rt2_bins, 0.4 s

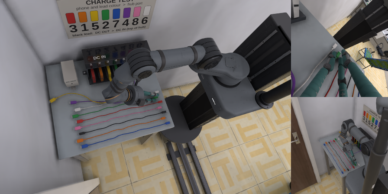R 352 -54 22, -82 -1 -58, -58 -1 82, 22. Base. Camera 678 267 960, -27 -32 -91, -94 30 17

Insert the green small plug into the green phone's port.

0 128 128 127 128 129 128 255 128 128 128
